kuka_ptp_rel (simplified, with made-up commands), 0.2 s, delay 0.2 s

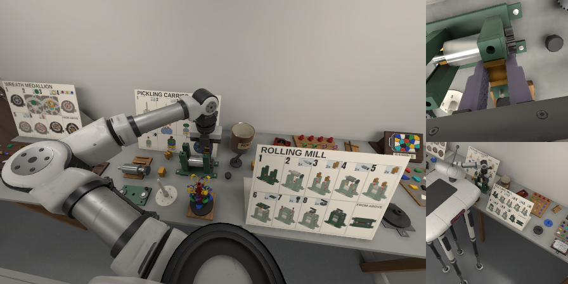R joints -77 102 82 123 75 90 -49, 624 94 1013, 0 0 -100, 3 -100 0, 21. Torso joints 664. Base. Head 9 46. Camera 250 12 1458, 69 10 -72, 15 -99 0

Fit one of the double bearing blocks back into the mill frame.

PTP_REL {A1 0.19, A2 -0.90, A3 1.86, A4 0.18, A5 1.75, A6 -1.03, A7 -0.12}
GRIP(0.0)
